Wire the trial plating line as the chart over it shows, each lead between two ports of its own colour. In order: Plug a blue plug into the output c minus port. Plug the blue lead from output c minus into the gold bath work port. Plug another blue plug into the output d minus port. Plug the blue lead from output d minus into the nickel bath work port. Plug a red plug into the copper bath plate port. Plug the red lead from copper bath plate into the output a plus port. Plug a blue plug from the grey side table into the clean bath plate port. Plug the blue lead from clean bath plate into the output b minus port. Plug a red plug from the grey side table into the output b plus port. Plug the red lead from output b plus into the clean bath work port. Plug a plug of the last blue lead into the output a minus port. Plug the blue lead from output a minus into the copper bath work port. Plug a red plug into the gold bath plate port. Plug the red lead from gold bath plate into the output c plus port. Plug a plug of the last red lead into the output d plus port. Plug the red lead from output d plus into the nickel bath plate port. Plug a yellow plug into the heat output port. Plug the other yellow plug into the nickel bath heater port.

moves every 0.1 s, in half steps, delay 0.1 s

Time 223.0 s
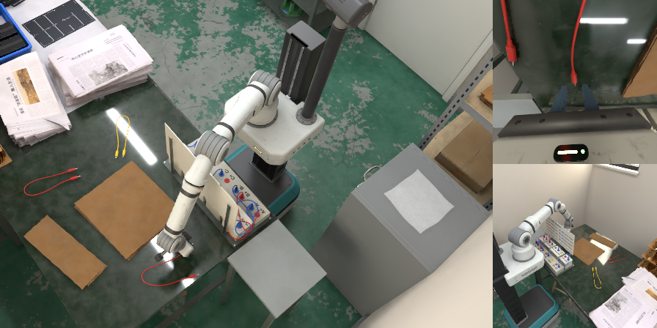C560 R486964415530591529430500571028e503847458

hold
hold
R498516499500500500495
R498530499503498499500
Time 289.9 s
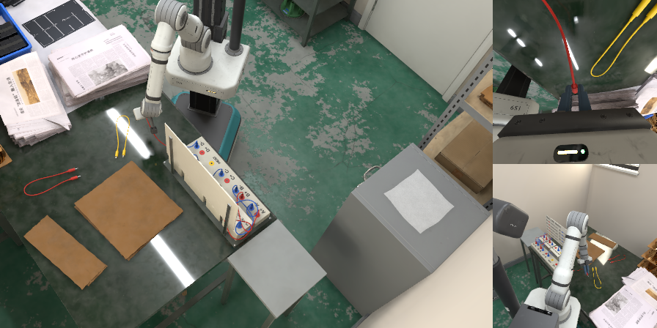C560 R431940556484589542406499466011e462812583

R547418486462546490500
R558426481462546494500
R566434475462546494500
R573440471462544499500
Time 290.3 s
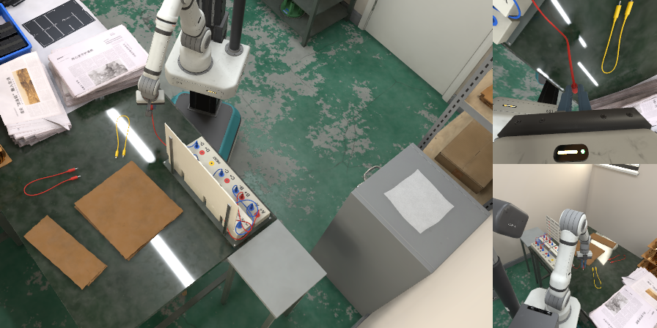C560 R442924552499598518400499498011e470802604

R574444469461546501500
R576446468461546506500
R574446469460546508500
R574446469463544511500
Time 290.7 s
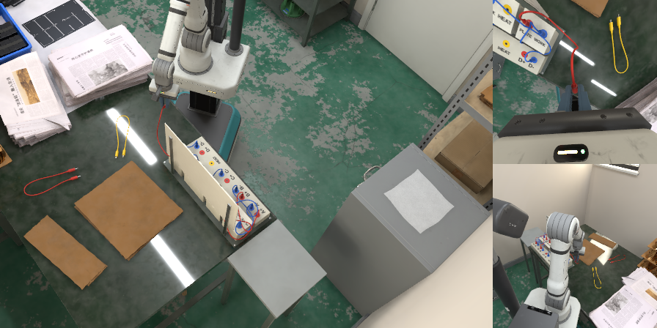C560 R458913546496600491405499530011e480798623

R576446468467540514500
R585440464477528511500
R595436458487516504500
R602448449494506501500
